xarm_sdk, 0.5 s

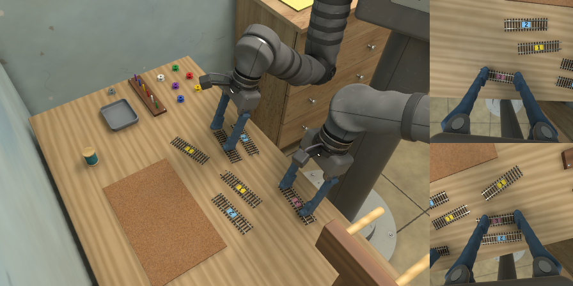R 418 -308 33, 27 -16 -95, -51 -86 0, 62. L 475 -71 34, 27 -14 -95, -47 -88 0, 62. Camera 923 34 732, -52 -38 -77, -58 82 -1
right.set_servo_cartesian([418.3, -308.1, 33.5, 180.0, -18.0, -30.4])
right.set_gripper_position(422)
left.set_servo_cartesian([475.2, -70.7, 34.3, -179.8, -18.0, -27.9])
left.set_gripper_position(426)

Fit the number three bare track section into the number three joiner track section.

right.set_servo_cartesian([418.9, -307.2, 21.1, 179.9, -18.0, -30.2])
left.set_servo_cartesian([476.3, -67.4, 16.2, -179.8, -18.0, -28.9])
